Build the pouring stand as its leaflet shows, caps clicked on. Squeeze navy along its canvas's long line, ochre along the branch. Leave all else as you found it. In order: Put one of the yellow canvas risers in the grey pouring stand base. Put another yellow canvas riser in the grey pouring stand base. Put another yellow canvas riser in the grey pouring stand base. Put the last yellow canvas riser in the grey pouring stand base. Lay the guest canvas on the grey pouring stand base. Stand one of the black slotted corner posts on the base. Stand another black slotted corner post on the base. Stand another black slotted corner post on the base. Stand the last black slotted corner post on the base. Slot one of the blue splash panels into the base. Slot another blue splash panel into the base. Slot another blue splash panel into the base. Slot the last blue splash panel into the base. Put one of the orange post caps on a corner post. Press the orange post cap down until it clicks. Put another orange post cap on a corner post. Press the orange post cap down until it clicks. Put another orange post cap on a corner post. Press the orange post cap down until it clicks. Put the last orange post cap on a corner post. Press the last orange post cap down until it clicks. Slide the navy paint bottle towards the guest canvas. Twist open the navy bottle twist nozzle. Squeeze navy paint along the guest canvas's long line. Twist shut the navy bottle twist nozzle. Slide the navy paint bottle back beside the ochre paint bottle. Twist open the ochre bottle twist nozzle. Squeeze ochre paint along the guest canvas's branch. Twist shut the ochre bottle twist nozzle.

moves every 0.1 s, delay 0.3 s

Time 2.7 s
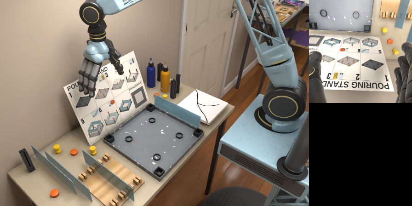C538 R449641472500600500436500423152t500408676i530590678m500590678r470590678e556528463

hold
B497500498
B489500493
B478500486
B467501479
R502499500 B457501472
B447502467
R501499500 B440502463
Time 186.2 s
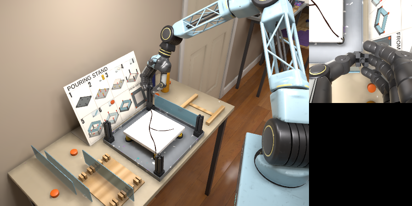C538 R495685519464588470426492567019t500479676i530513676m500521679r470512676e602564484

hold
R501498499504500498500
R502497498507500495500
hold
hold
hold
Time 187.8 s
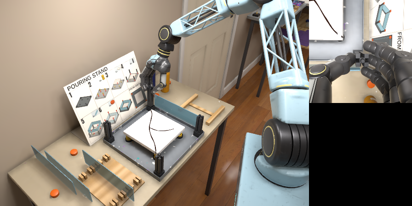C538 R495685519468592477426491566019t500479676i530513676m500521679r470512676e598559481

R500505499
R500505499
R500505500
R500505500
R500505500
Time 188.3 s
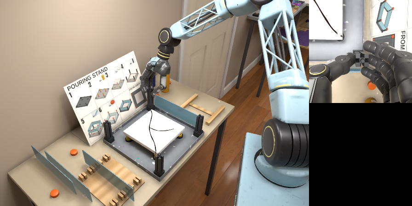C538 R495688519468592477425491566019t500479676i530513676m500521679r470512676e598560482

R500505500
R501505500
R501505500
R500505500
R500504500
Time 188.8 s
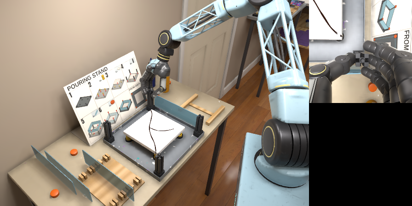C538 R495690519468592477425491566019t500479676i530513676m500521679r470512676e597562483

R500503500
hold
R500500500
hold
hold
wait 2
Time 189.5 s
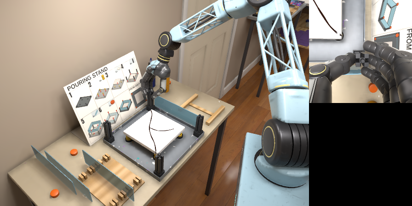C538 R496692519468592477426491566019t500479676i530513676m500521678r470512676e597562483

hold
Rt500505498m500492497
Rt500501500m500499500
Rt500499500i500501500m500501500r500501500
hold
Rt500499500i500502500m500501500r500502500
Rt500499500i500502500r500502500
Rt500495499i500505500m500504499r500505500
Rt500490499i500510501m500507499r500511501
Rt500490500i500513502m500508500r500514502
R500499499i500511502m500504500r500511502
Rr500507501
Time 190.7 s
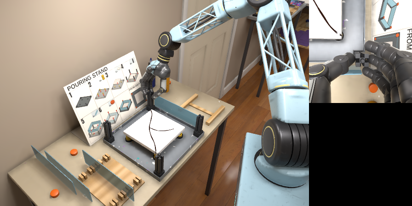C538 R496692519468592477425491566029t500474675i530519676m500527678r470518676e597562483

hold
hold
Ri500501500
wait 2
R500492500
R500483500t500501500i500499500m500498500r500499500
R500471500t500505500i500495500m500495500r500495500
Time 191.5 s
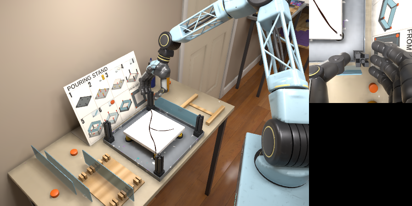C538 R496692518468592477425491566040t500467676i530530678m500530678r470530678e597562483

R501464499500502499500t500508500i500492500m500491500r500492500
R505462497500508498500t500511500i500490500m500490500r500490500
R511465493500516495500t500502500i500499500m500499500r500499500
R518478490500525493500t500506498i500497499m500497499r500497499
R521490488501531491500t500502500i500498500m500497500r500498500e489462460
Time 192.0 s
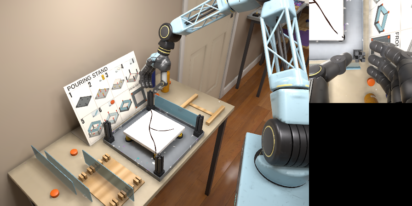C538 R496678518468592479429491569026t500474676i530523678m500523678r470523678e598553476

R523499487501533490500t500501500i500501500m500499500r500500501
R524501488501534490500t500504500i500499500m500498500r500498500
R524504488501534490500t500500501i500500501m500499500r500499500
R524507488501534490500i500500501m500499500
R523510487501534489500t500504499i500498499m500497499r500497499
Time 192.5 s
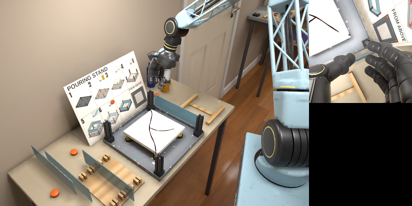C538 R507672513475597495473498596019t500478675i530522678m500520678r470521678e592535456

R523513487501535489500t500501500i500498500m500499500r500499500
R523516488501535489500t500502500i500498500
R523518489501534489500t500506498i500496499m500497499r500497499e470498486
R520521490501530490500t500499500i500499500m500501500r500501500
R516523491501525491500m500501500r500500501
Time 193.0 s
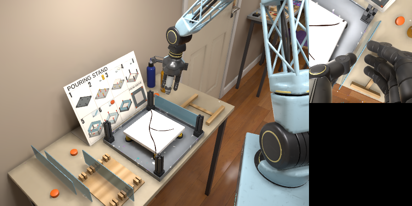C538 R520678507493600506533497594015t500480675i530520678m500518678r470519678e578527441

R509523495501515494500t500497501
R504520498
R501512500r500499500
hold
hold
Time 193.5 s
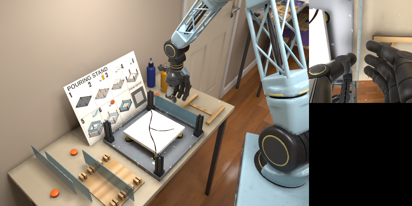C538 R527689504507600507564490576015t500480675i530519678m500518677r470519679e566529441

hold
R500512501
R499523502500499501500
R499527502
R500520501
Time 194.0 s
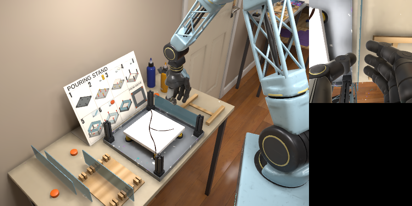C538 R527691504507599508563490577016t500480676i530519678m500518677r470518678e565531442

R500511499
hold
hold
Rt500501500i500499500r500497499
Rt500504500i500495500m500496500r500494499
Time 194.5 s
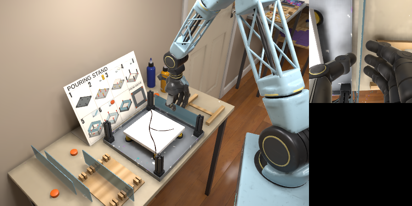C538 R527700504506600507563491577016t500480676i530519678m500518677r470518678e562535447

Rm500496501
Rt500504500i500495500r500496500
Rt500504500i500495500m500496500r500496500
Rt500504500i500495500m500494500r500496500
Rt500504500i500495500r500496500
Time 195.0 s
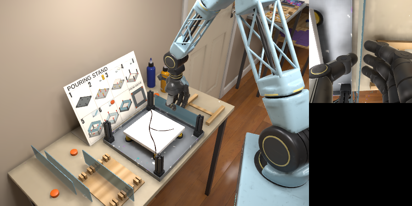C538 R527700504506600508563490577009t500483675i530514678m500515678r470513678e562535447

Rt500504500i500495500m500495500r500496500
Rt500504498i500498499m500498499r500498499
Rt500514493i500493496m500494496r500494496
Rt500523487i500488494m500489494r500489494
Rt500524486i500487493m500488494r500487494
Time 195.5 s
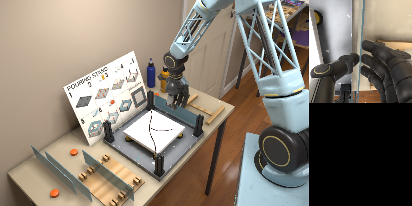C538 R527700504506600508563490577000t500486676i530509679m500510678r470509678e562535447

Rt500524487i500487494m500488495
Rt500523488
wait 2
R500494500
R500487500
R500477500e512489490
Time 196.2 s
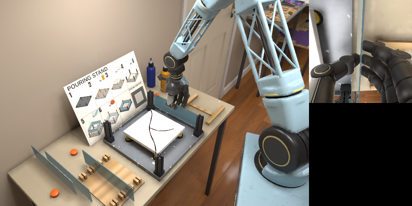C538 R527700504506600507563490577000t500488674i530508677m500509677r470509677e562535447

R500469499e515486485
R500456499e519481476
R500445497e521477468
R498438493501500500500e522475462
R496439489501500501500
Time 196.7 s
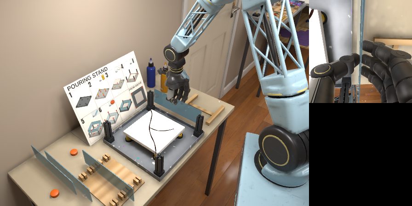C538 R527690504506600508563490577000t500488674i530508677m500509677r470509677e566531443

R495450486501500501500
R495464485501500501500
R494486484502500502500
R494503484
R496514488501500501500
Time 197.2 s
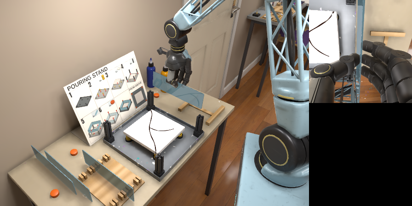C538 R526662499505599510563489577000t500488674i530508677m500509677r470509677e576519424

R498515496
R500511499
R501504500
hold
hold
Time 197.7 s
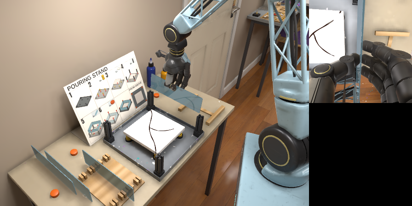C538 R524664494503599512563489577000t500488674i530508677m500509677r470509677e577517419

hold
R499502501500501500500
R499504502500502499500
R499505502
R499506501
R500506499501500500500
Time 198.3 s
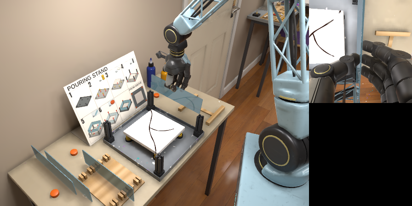C538 R524665494503599512564489576000t500488674i530508677m500509677r470509677e575518421

R500506499
R502505498
R503504498
R502504499499500499500
R500504500498500498500
